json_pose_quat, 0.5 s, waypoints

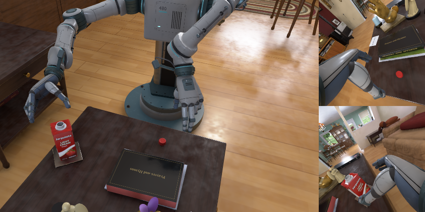R 779 -283 124, 64 63 -44, 70 -72 -2, 93, tips 15 -10 122, 21 103 119, 4 105 123, -13 105 119, -28 101 99. L 699 136 125, 0 0 -100, -90 -44 0, 93, tips 15 10 122, 24 -103 119, 7 -105 123, -9 -32 78, -18 -32 70. Camera 1324 144 683, -76 -10 -64, -19 98 6
{"right": {"position": [0.779, -0.283, 0.124], "rotation": [0.206, -0.788, -0.315, -0.487], "gripper": 0.093, "thumb": [0.015, -0.010, 0.122], "index": [0.021, 0.103, 0.119], "middle": [0.004, 0.105, 0.123], "ring": [-0.013, 0.105, 0.119], "little": [-0.028, 0.101, 0.099]}, "left": {"position": [0.699, 0.136, 0.125], "rotation": [0.001, -0.849, 0.529, -0.002], "gripper": 0.093, "thumb": [0.015, 0.010, 0.122], "index": [0.024, -0.103, 0.119], "middle": [0.007, -0.105, 0.123], "ring": [-0.009, -0.032, 0.078], "little": [-0.018, -0.032, 0.070]}}

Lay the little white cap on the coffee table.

{"right": {"position": [0.774, -0.289, 0.132], "rotation": [0.208, -0.788, -0.316, -0.485], "index": [0.021, 0.104, 0.119], "middle": [0.004, 0.104, 0.123], "little": [-0.029, 0.101, 0.099]}, "left": {"position": [0.700, 0.136, 0.125], "ring": [-0.009, -0.031, 0.077]}}
